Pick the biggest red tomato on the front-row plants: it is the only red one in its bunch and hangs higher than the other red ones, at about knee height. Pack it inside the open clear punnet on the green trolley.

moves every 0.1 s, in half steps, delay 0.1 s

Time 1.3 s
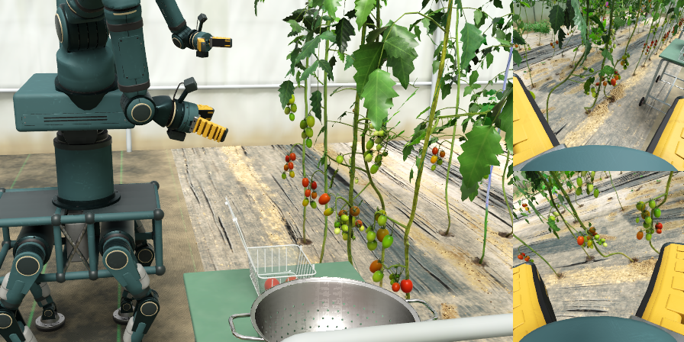C517 R477582613586530541534525409077e424484575 L464554816571507430430504429087e396483812

R553550577497508519500
R551550576498508517497
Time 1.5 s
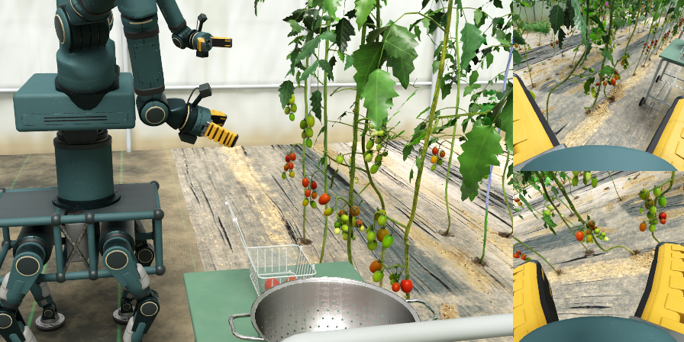C517 R483587621585537538530527408073e431488576 L464554816571507430430504429087e396483812

R555550577498508517500
R552548574498508517497
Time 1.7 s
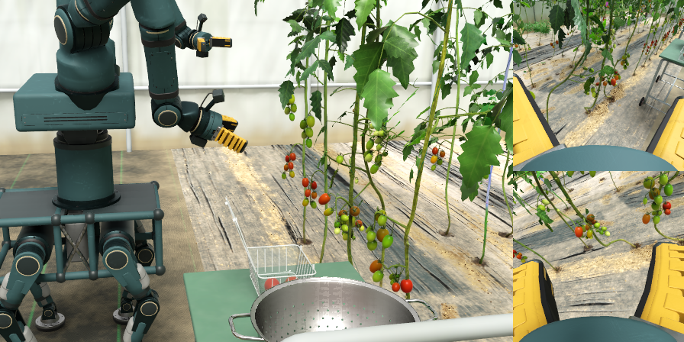C517 R489592629583542536526528408071e439493579 L464554816571507430430504429087e396483812

R553550577497508519500
R552550574499508520496e570540556
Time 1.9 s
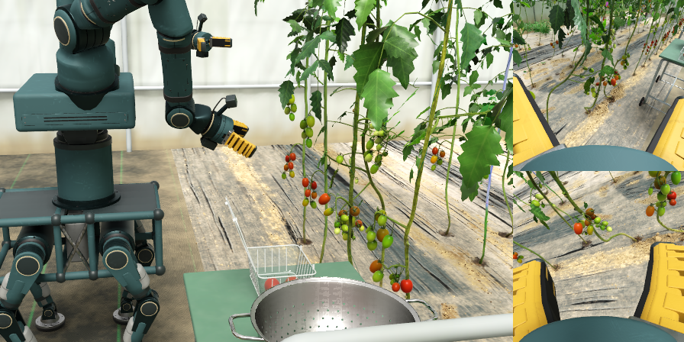C517 R495598637582547534522529407069e447497583 L464554816571507430430504429087e396483812

R554550575500508518500e564540555
R555550577498508517497
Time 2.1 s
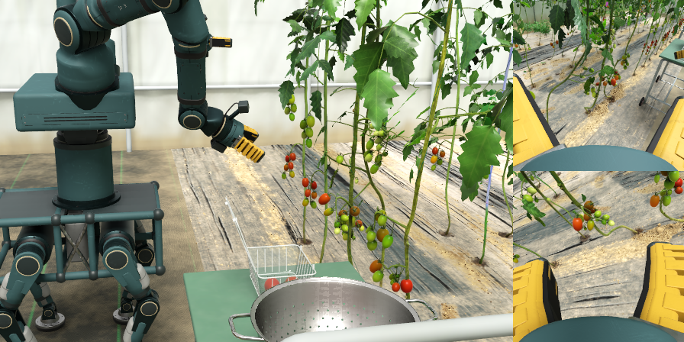C517 R502604647578554531516531406066e458504592 L464554816571507430430504429087e396483812

R544542563499508515500e558520575
R530532547498506513500e555492594
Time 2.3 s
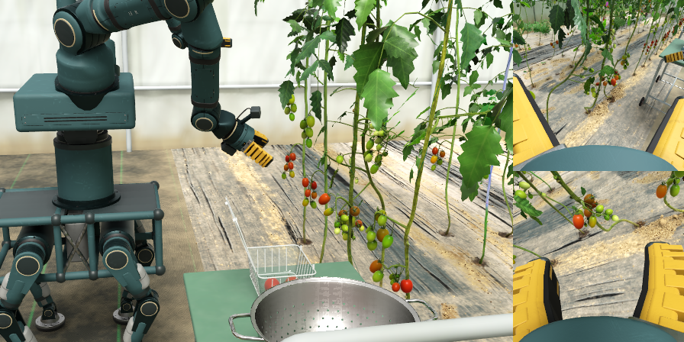C517 R506608653577557529513531406065e461506595 L464554816571507430430504429087e396483812

R522524532498504508500e555470625
R521520529499502506500e551462654
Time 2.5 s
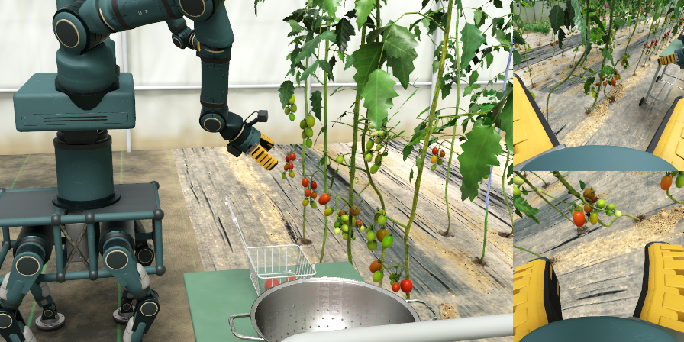C517 R509611657575561527510531405065e468506605 L464554816571507430430504429087e396483812

R523520530498504508500e541466678
R523520530498504508497e527478693
